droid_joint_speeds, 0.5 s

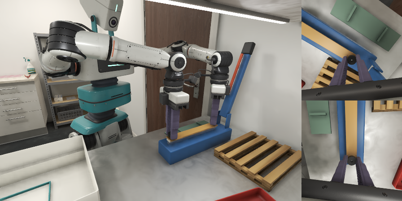R joints 105 16 -110 79 -73 78 1, 517 -70 105, 0 0 -100, 84 -55 0, 25. L joints 101 12 -113 51 -68 82 -128, 608 134 105, 0 0 -100, -29 96 0, 25. Torso joints 374. Base. Camera 759 -511 398, -58 75 -31, 79 61 -1

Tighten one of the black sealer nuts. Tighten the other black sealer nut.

[-0.04, 0.01, 0.06, 0.00, -0.05, 0.04, -0.70, 0.68, 0.01, -0.01, -0.02, -0.01, 0.03, 0.00, 0.69, 0.68, 0.000, 0.000, 0.000, 0.000]
